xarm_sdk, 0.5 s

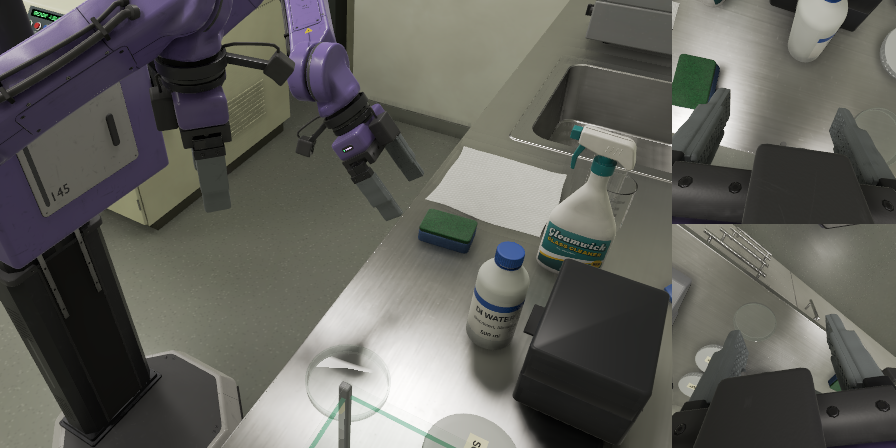R 458 -65 324, -1 0 -100, -75 66 1, 74. L 595 180 200, 63 8 -78, 12 -99 -1, 94. Camera 851 -455 708, -38 66 -65, 86 50 0
right.set_servo_cartesian([458.0, -64.6, 323.8, 179.7, -0.3, -131.6])
right.set_gripper_position(669)
left.set_servo_cartesian([594.8, 180.1, 200.4, -179.6, -39.2, 6.5])
left.set_gripper_position(850)

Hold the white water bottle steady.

right.set_servo_cartesian([512.4, -49.3, 300.9, 180.2, 0.1, -195.1])
right.set_gripper_position(624)
left.set_servo_cartesian([646.4, 146.0, 132.1, -179.8, -54.9, 8.7])
